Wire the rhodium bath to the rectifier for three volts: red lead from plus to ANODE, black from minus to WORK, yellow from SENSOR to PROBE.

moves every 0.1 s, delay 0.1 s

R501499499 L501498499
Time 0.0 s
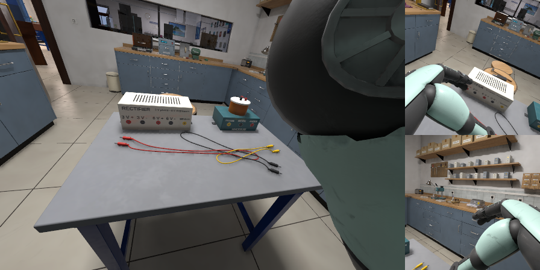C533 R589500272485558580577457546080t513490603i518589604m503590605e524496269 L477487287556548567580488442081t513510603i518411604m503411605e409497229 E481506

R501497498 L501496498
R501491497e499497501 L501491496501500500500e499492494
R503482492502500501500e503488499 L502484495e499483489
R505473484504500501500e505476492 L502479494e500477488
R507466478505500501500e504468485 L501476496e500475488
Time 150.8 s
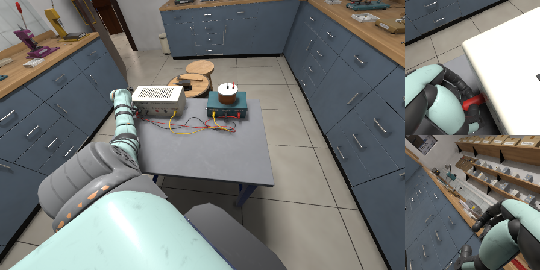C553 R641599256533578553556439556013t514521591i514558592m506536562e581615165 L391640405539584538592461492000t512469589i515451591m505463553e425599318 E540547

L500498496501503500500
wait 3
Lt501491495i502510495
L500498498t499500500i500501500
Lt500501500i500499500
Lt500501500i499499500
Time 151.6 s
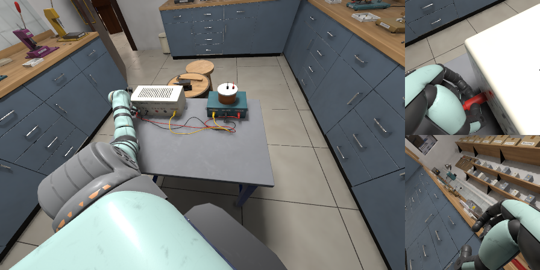C553 R641599256533579553556439556013t514521591i514558592m506536562e581614165 L391640404540584537591461489002t514471590i516450592m505463553e424600316 E540547

Lt500502499i499498499
Lt500503500i500498499
Lt499508500i499493499m500501503
L500497499501500500500t500507501i499493500m500501506
Lt500504501i499495501m500501506
Lm500500505
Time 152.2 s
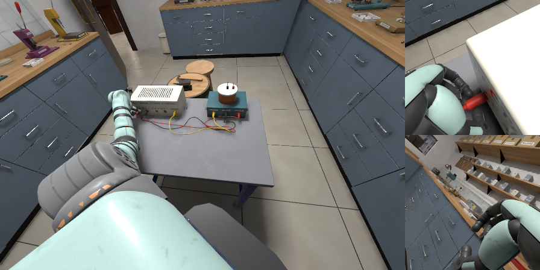C553 R641599256533579553556439556013t514521591i514558592m506536562e581615165 L391640404540583538591461489013t514479590i514443591m505464557e424600316 E540547

L500495497m500500504
L500488495
L499482492
L499481489
L499485490
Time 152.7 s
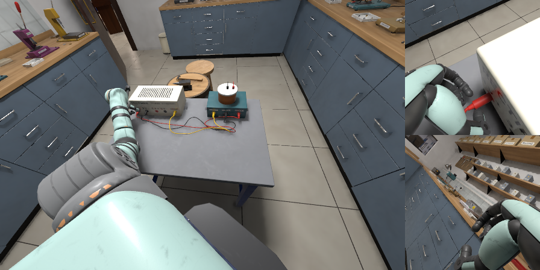C553 R641599256533579553556439556013t514521591i514558592m506536562e581615165 L390635401540583538591461489014t514479591i514442592m505464562e424601314 E540547

L499492494
hold
hold
L504491497
L510484493e503504497
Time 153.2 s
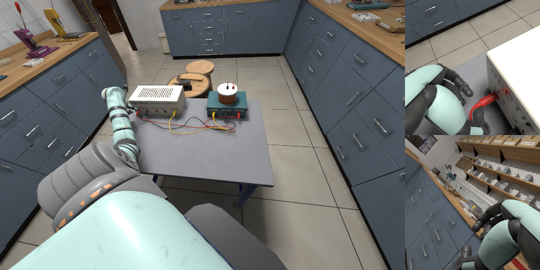C553 R641599256533579553556439556013t514521591i514558592m506536562e581615165 L390632399540583538591461489014t514479591i514442592m505464562e424602313 E540547

L518481487499501499500e509510495
L525481481499501498500e517514495
L531485478498501497500
L534488477498501497500
L535490476497501497500
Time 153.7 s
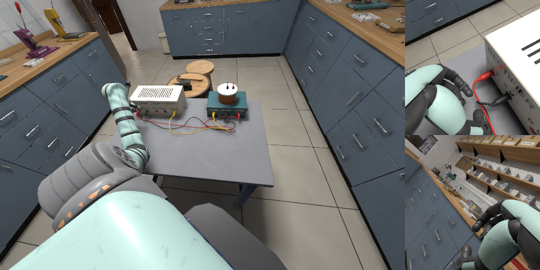C553 R641599256533579553556439556013t514521591i514558592m506536562e581615165 L403623391543583536590458489014t514479591i514442592m505464562e431609311 E540547

L535490476497501497500
L535490476497501496500
L535490476497501496500e541506501
L535490477497501497500
L533490478497501497500
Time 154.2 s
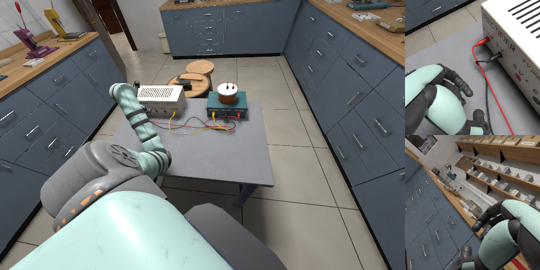C553 R641599256533579553556439556013t514521591i514558592m506536562e581614165 L422618378548582533588453489014t514479591i514442592m505464562e451615309 E540547

L527492481498501497500
L519495486498501498500e534493504
L510497493498501499500e521494504
hold
L500499499
